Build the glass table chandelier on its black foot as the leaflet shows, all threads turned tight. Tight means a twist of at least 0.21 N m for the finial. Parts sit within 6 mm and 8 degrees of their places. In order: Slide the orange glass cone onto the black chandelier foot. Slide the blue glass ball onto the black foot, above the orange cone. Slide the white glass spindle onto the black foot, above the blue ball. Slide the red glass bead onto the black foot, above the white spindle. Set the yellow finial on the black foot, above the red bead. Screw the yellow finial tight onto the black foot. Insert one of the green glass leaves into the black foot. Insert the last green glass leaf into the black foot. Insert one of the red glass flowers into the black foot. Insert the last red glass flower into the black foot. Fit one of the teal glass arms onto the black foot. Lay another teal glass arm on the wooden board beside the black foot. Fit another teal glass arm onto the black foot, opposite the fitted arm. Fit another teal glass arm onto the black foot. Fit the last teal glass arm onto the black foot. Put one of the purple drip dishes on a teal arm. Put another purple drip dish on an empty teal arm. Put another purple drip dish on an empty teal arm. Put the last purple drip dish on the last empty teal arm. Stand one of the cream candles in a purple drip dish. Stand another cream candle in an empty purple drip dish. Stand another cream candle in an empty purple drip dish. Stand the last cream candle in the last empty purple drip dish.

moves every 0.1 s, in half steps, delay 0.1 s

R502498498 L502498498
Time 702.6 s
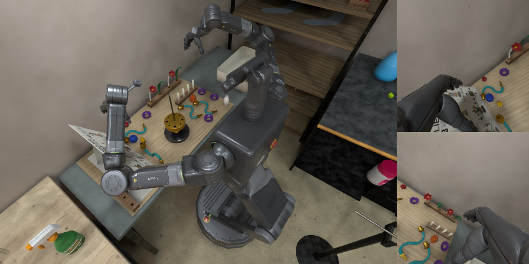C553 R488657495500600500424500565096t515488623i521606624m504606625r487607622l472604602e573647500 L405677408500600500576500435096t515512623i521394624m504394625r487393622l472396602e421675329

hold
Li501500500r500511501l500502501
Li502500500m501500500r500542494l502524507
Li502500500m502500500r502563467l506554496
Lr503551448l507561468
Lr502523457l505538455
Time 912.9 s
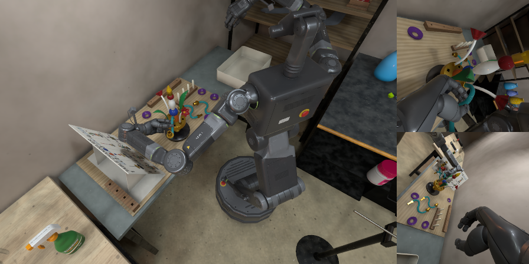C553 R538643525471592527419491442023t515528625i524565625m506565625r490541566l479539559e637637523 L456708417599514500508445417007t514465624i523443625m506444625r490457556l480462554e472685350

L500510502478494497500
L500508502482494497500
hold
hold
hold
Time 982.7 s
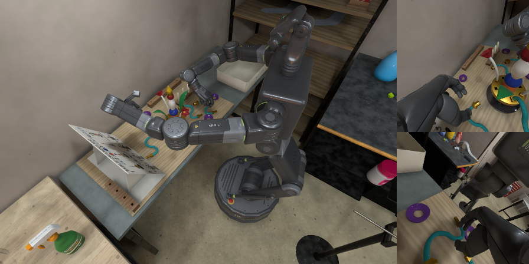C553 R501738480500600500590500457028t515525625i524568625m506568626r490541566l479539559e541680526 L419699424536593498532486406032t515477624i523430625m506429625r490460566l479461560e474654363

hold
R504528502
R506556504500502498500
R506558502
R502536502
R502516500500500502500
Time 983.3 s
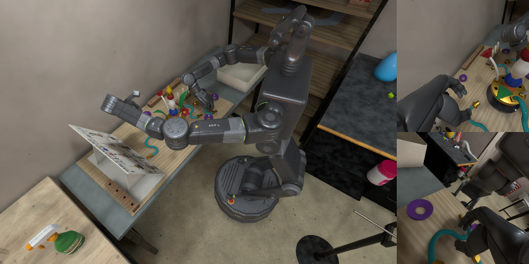C553 R501747480501600500590499457028t515525625i524568625m506568626r490541566l479539559e542685524 L419699424536593498532486406032t515477624i523430625m506429625r490460566l479461560e474654363

hold
hold
hold
R502500500t500506500i500495500m500495500
R502502500
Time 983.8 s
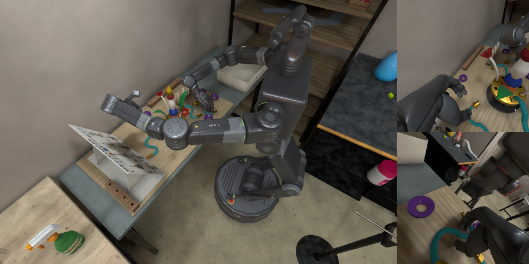C553 R501749480500600500590500457026t515526625i524567625m506567625r490541566l479539559e542686524 L419699424536593498532486406032t515477624i523430625m506429625r490460566l479461560e474654363

Rt500506500i500495500m500495500
Rt500505500i500495500m500495500
Rt500505500i500495500m500495500
Rt500505500i500495500m500495500
Rt500500499i500495500m500499500
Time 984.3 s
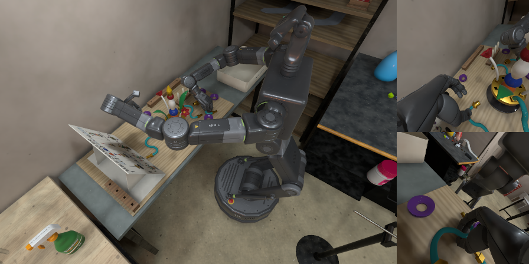C553 R501749480500600500590500457011t515533625i524559625m506560626r490541566l479539559e542686524 L419699424536593498532486406032t515477624i523430625m506429625r490460566l479461560e474654363

Rt500500499i500495500m500500499
Rt501508498i499498499m500496498
Rt502521494i498494497m499491496r500500498l500501498
Rt503530488i497489495m499487494r500500497l501500497
Rt504531486i497486494m499485493l501500497
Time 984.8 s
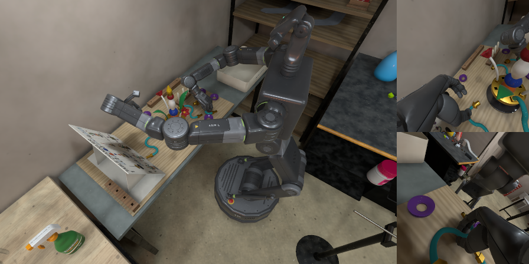C553 R501749480500600500590500457008t515535624i524557625m506559625r490541564l479539558e542686524 L419699424536593498532486406032t515477624i523430625m506429625r490460566l479461560e474654363

Rt504529487r500500497l501500498
Ri497485494m499485493r500500497l500500498
R502494500l500500498
R502476500r500500497l500500498
R502452500502502504500
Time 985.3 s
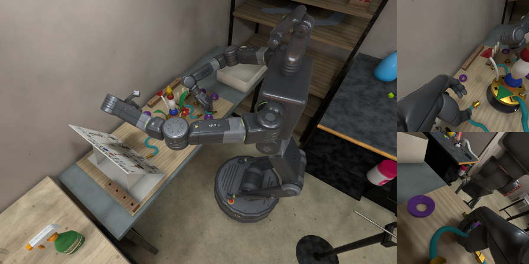C553 R501749480500600500590499457007t515536624i522558625m506558625r490540560l479539555e542685524 L419699424536593498532486406032t515477624i523430625m506429625r490460566l479461560e474654363

R498426496505508522500t503529487r500501497l500501498
R494408492510518545500e531448554
R487400489509524561500
R477404485504526570500r500501499l500501499
R459418478498524574500
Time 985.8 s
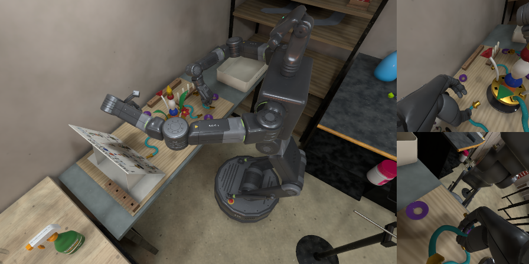C553 R496726478462592509575536445006t515536624i522558625m505557625r490542557l478541552e550674536 L419699424536593498532486406032t515477624i523430625m506429625r490460566l479461560e474654363

R445432471492522576500
R436446467484518573500t502529487r499501499l500501499
R430456464480514575500
R426466460476510575500
R424472460472504573500
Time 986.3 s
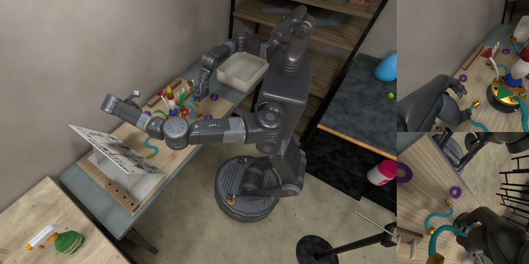C553 R477710469414550509529563428006t515536624i522558625m505557625r489543556l478542551e557678540 L419699424536593498532486406032t515477624i523430625m506429625r490460566l479461560e474654363

R426478462473498563500
R430486468479496549500
R443504481488496529500
R456516492t501529487
R476514497
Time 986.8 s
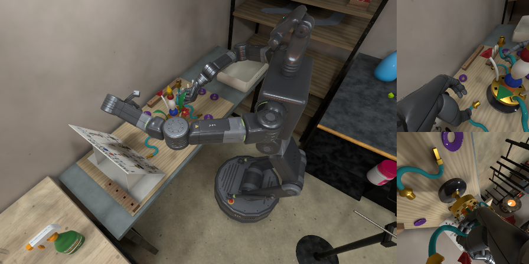C553 R460707463402517502509557419006t515536624i522558625m505557625r489543556l478542551e557689535 L419699424536593498532486406032t515477624i523430625m506429625r490460566l479461560e474654363

hold
hold
hold
Rt500528487l501498502
hold
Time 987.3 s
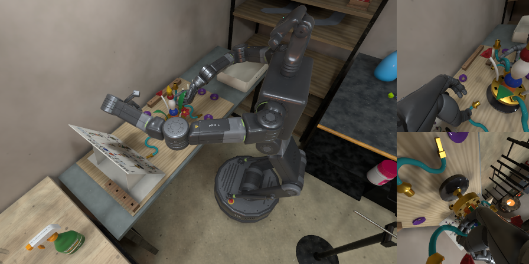C553 R459708462402517502509558419006t515536624i522558625m505557625r489543556l478541552e557690535 L419699424535593498532486406032t515477624i523430625m506429625r490460566l479461560e474654363

hold
Rl502498502
hold
hold
hold
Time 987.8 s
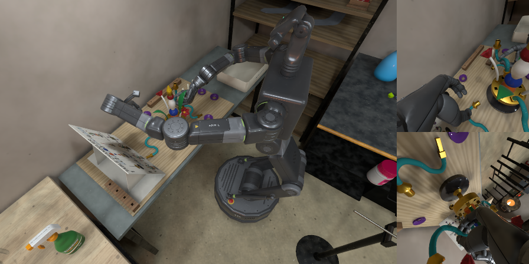C553 R459708462402518502509558419006t515536624i522558625m505557625r489543556l479538554e557690535 L419699424536593498532486406032t515477624i523430625m506429625r490460566l479461560e474654363

hold
hold
R500504500510500499500
R500508500518500495500
R500506498516500497500
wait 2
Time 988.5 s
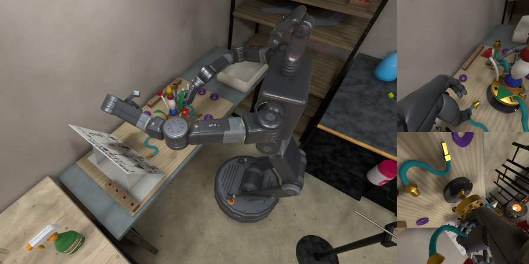C553 R458710462402519504510565424006t515536624i522558625m505557625r489543556l479538554e554688534 L419699424536593498532486406032t515477624i523430625m506429625r490460566l479461560e474654363

hold
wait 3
R504500500
R504502500
R504504500
hold
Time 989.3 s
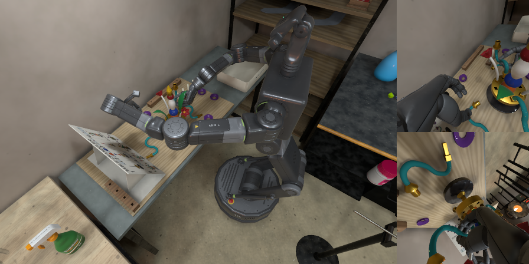C553 R459710462402519504510565424006t515536624i522558625m505557625r489543556l479538554e554689534 L419699424536593498532486406032t515477624i523430625m506429625r490460566l479461560e474654363

R502502500
R502502500
R502504500
R504506500
R504508500
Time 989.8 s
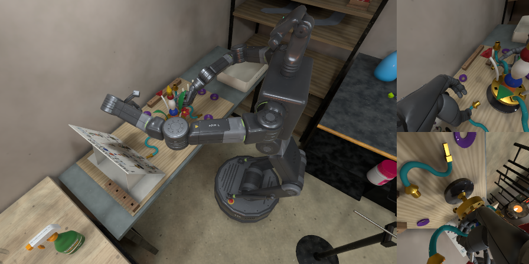C553 R458712462402519504510565424006t515536624i522558625m505557625r489543556l479538554e554689534 L419699424536593498532486406032t515477624i523430625m506429625r490460566l479461560e474654363

R504508500498500498500
R502506500
R502506500500500500500
hold
hold
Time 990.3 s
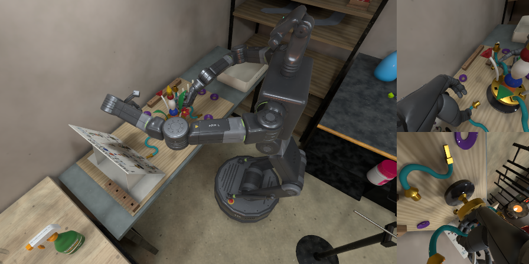C553 R459714462402520504510564424006t515536624i522558625m505557625r489543556l479538554e555690533 L419699424536593498532486406032t515477624i523430625m506429625r490460566l479461560e474654363

hold
hold
R502506500
R502512500
R504514500
R504510500
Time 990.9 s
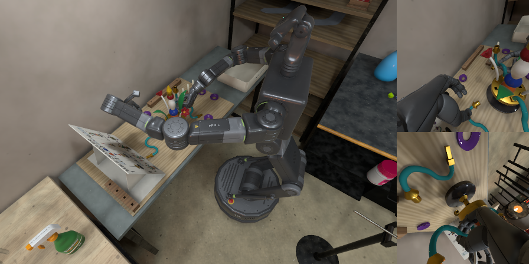C553 R459717462402520504510564424006t514536624i522558625m505557625r489543556l479538554e555691533 L419699424536593498532486406032t515477624i523430625m506429625r490460566l479461560e474654363

hold
R502500500
hold
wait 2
R504498500t500521491i499488496m500489495l500500501 L509538488501514510500t500498500i500502500m500502500
Rt500507498i500496499m500496499 L513576477503528522500t500496499i500501500m500502499
